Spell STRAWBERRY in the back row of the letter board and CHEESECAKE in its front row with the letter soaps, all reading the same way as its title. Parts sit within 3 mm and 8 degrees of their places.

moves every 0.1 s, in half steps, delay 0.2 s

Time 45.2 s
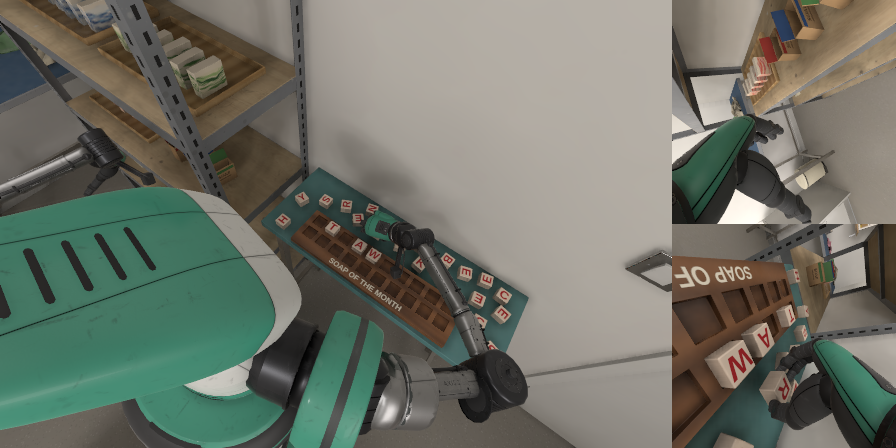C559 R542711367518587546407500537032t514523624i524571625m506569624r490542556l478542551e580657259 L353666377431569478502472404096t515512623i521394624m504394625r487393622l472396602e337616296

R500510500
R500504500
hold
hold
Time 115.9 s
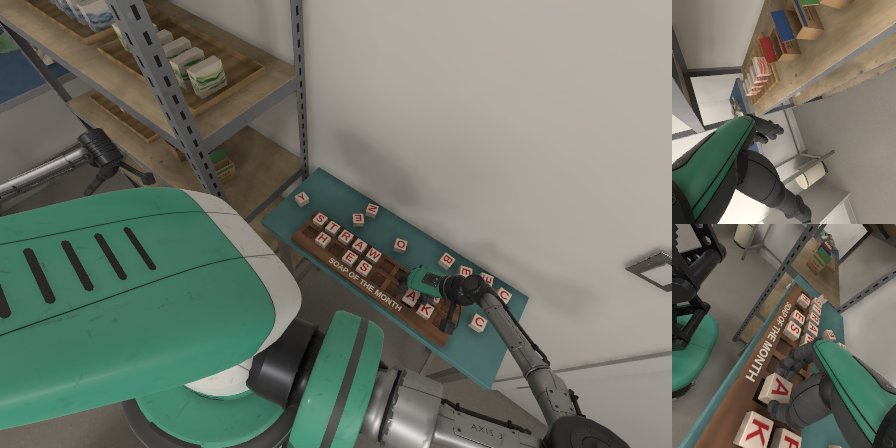C559 R562705314500600500420500560031t515522624i524567626m506568625r490542556l478542551e581614232 L353666377431569479502472404096t515512623i521394624m504394625r487393622l472396602e337616296

hold
hold
R500502500500502500500
R499504501500504500500
R497510500
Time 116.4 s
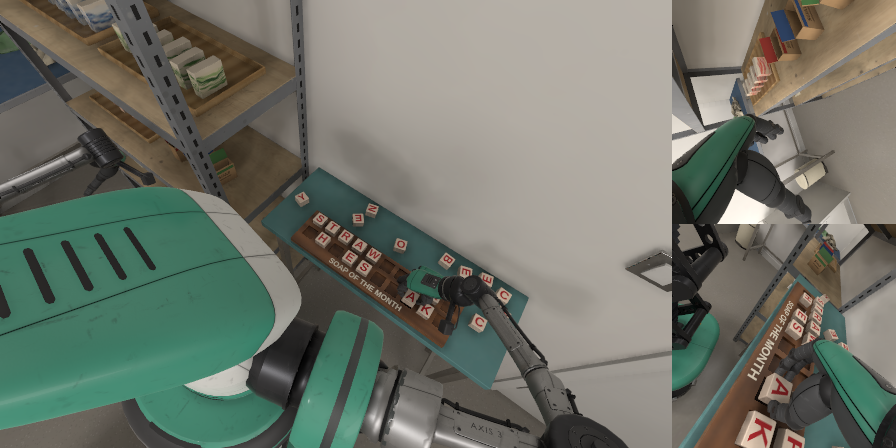C559 R562707314500600500419500559031t515522624i524567626m506568625r490542556l478542551e581615232 L353666377431569479502472404096t515512623i521394624m504394625r487393622l472396602e337616296

R499514499
R500516500
R501512501
R500506500
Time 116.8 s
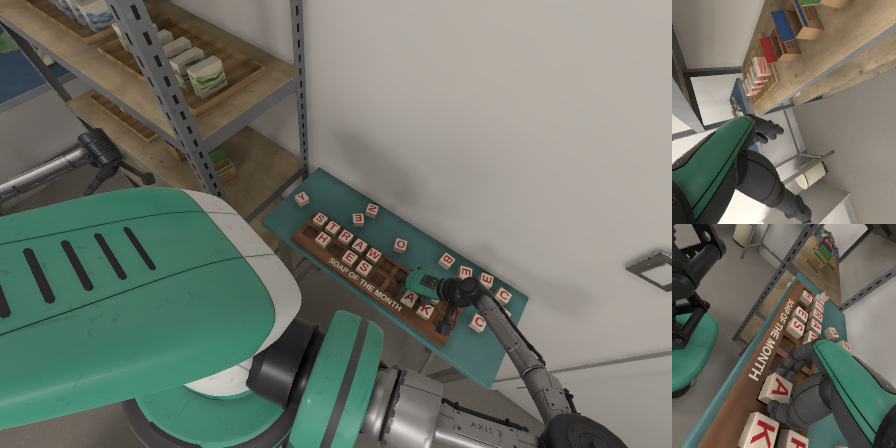C559 R562709314500600500420500561031t515522624i524567626m506568625r490542556l478542551e581616232 L353666377431569479502472404096t515512623i521394624m504394625r487393622l472396602e337616296

R500502500
R500500500
hold
Rt501511498i499493498m500495498r500501500
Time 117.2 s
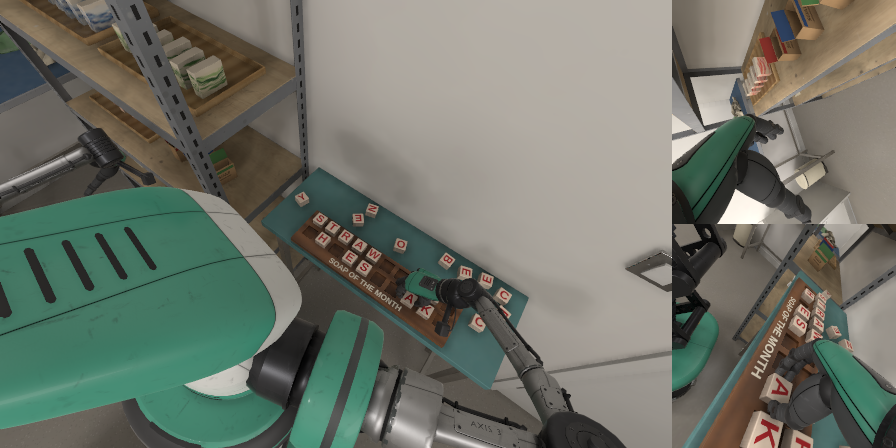C559 R562711315500600500420500561031t515522624i524567626m506568625r490542556l478542551e582617232 L353666377431569479502472404096t515512623i521394624m504394625r487393622l472396602e337616296

Rt500504499i500498499m500498499
R500502500t500499500i500501500m500501500r500499500
Rt500499500i500502500r500499500
R500500500t500499500i500502500m500502500
R500492500t500498500i500503500m500503500
R500484500t500495500i500507500m500507500r500500501l500499501
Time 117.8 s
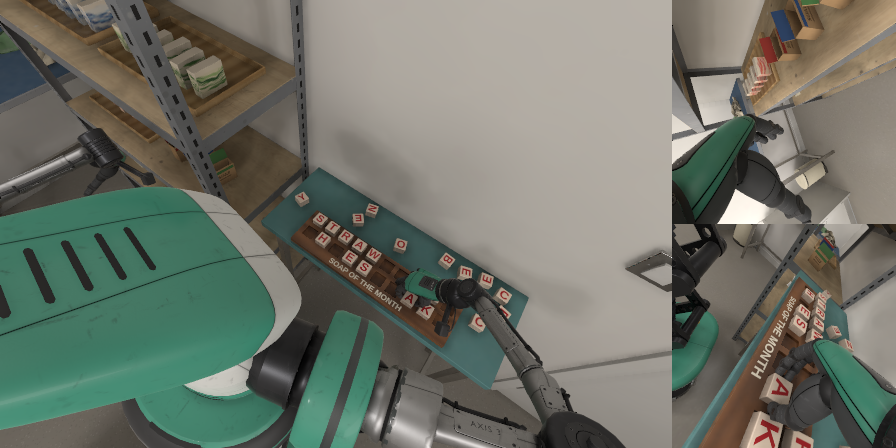C559 R562711315500600500420500561034t515520624i524569626m506569625r490542556l478542551e582617233 L353666377431569479502472404096t515512623i521394624m504394625r487393622l472396602e337616296

R500472500t500491500i500511500m500510500r500498503l501497503
R501466499t500494500r500499506l500499504
R517468494t500498500r500499504l500499503
R536478488i499501500r500500503l500500506
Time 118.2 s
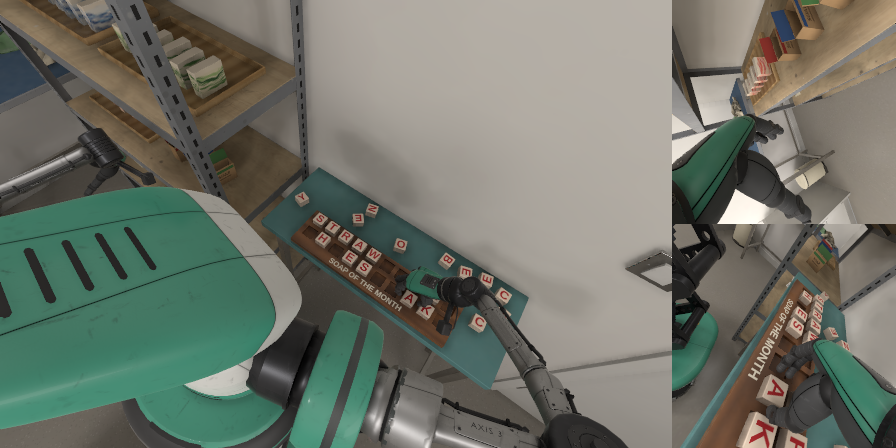C559 R562708315500600500420500561046t515515624i524576626m506576625r490541557l478541552e581615232 L353666377431569478502472404096t515512623i521394624m504394625r487393622l472396602e337616296

R565488481r500500502
R585496473500498500500r500500502
R601498469r500500502
R607500468499498499500r500500502
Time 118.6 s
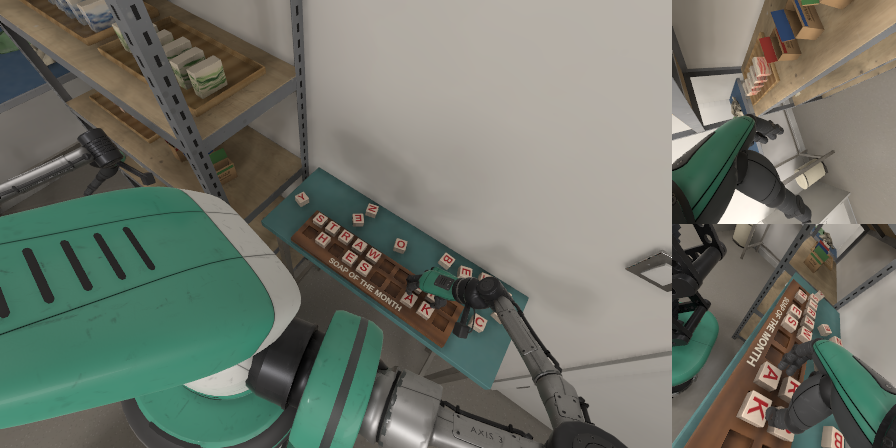C559 R569703312500600500420500561052t515513624i524581626m506581625r490540562l478539558e580612230 L353666377431569478502472404096t515512623i521394624m504394625r487393622l472396602e337616296

R608500467499498499500r500500502
R607500468r500500502
R601500469
R587502472499498499500
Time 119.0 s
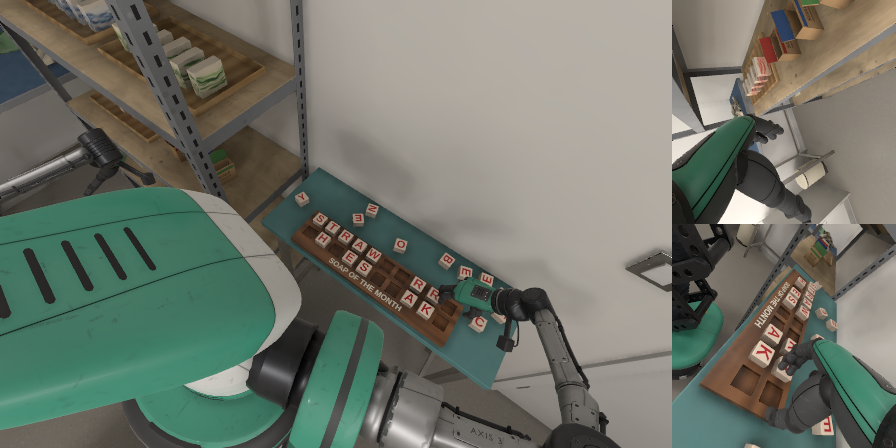C559 R593703305500600500419500559052t515513624i523580626m506581625r490540565l478540559e580614229 L353666377431569479502472404096t515512623i521394624m504394625r487393622l472396602e337616296

R564512478
R542524487
R521528495
R507524498
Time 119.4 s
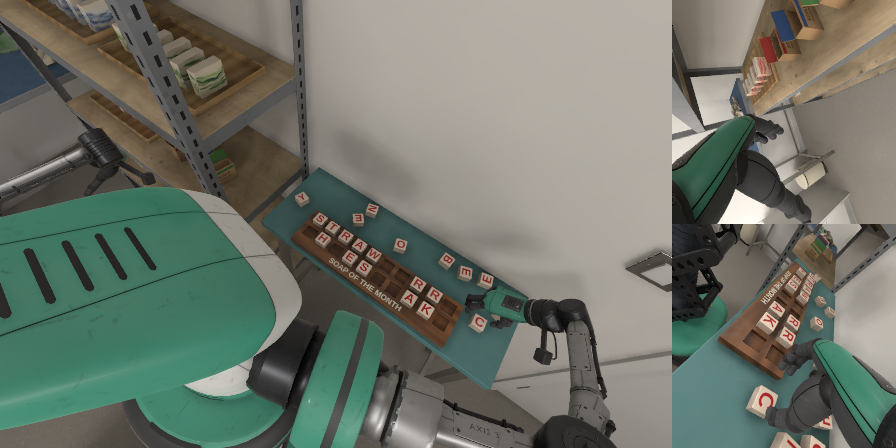C559 R608704300499600500419500559052t515513624i523580626m506581625r490540566l478540559e582620232 L353666377431569479502472404096t515512623i521394624m504394625r487393622l472396602e337616296

R500516500
R499510499
R500504500
hold
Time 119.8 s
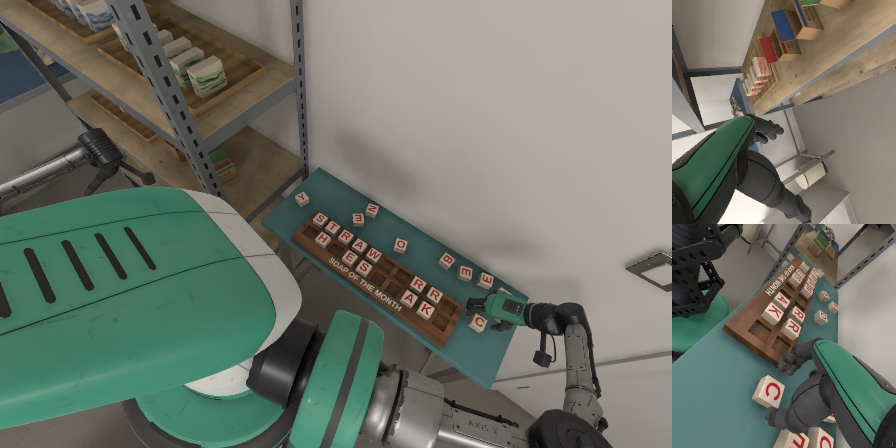C559 R610709300500600500419500558052t515513624i523580626m506581625r490540566l478540559e583624233 L353666377431569479502472404096t515512623i521394624m504394625r487393622l472396602e337616296

hold
hold
R499514499t500505500i500495500m500495500
R499528499500498500500
R499528499t500505500i500495500m500495500
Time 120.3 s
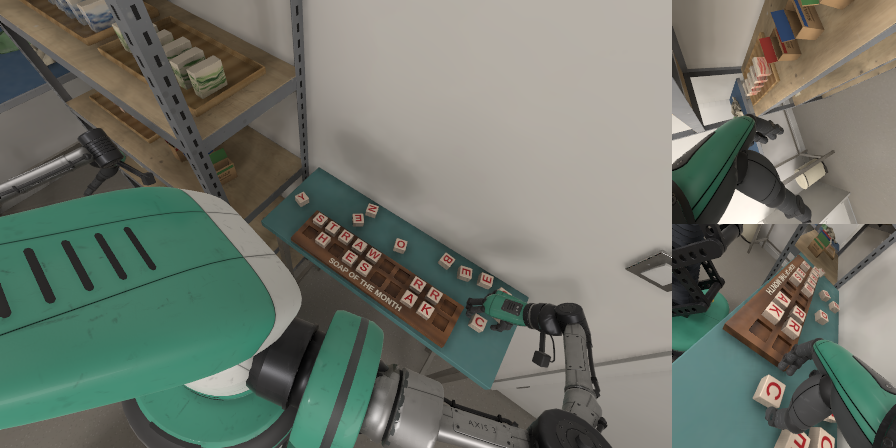C559 R610709300500600500419500558052t515513624i523580626m506581625r490540566l478540559e583625233 L353666377431569479502472404096t515512623i521394624m504394625r487393622l472396602e337616296

R500514500t500504500i500494500m500495500
Rt500504500i500494500m500495500
Rt500504500i500494500m500495500
Rt500504500i500494500m500495500
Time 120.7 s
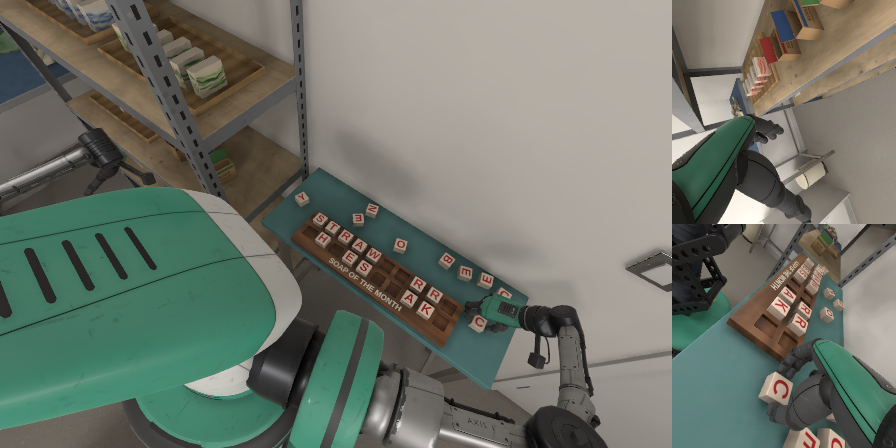C559 R610714300500600499418500558039t515519624i523573626m506574625r490540566l478540559e583627234 L353666377431569479502472404096t515512623i521394624m504394625r487393622l472396602e337616296

R500496500t500501500i500494500m500495500
R500488500i500498500m500499500
R500474500t501507499i500497499m500498499r500500499
R500458500t501514497i500495498m500497498r500500497l501500498
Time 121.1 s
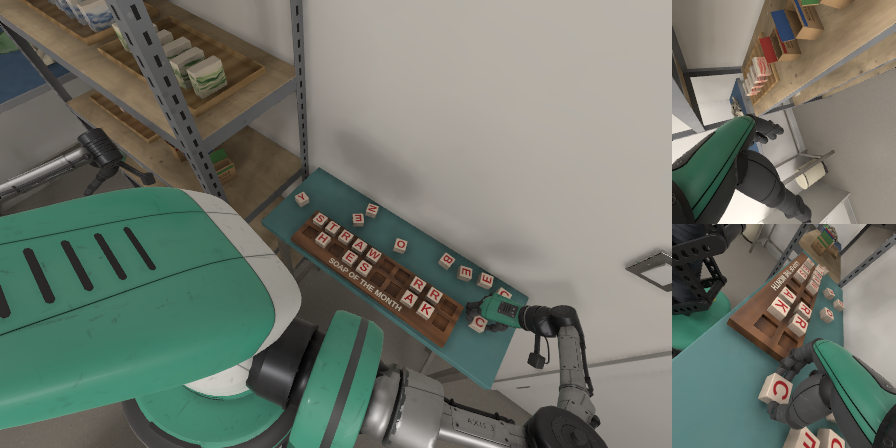C559 R610714300500600499418500558034t515520625i524568626m506569626r490540566l478540559e583627234 L353666377431569479502472404096t515512623i521394624m504394625r487393622l472396602e337616296

R496448502t502517497i499493498m500494498
R480450506i499492498r500500497l501501497
R464458512t501515497i499491498m500493498r500500497
R438474525l500500498e491458492
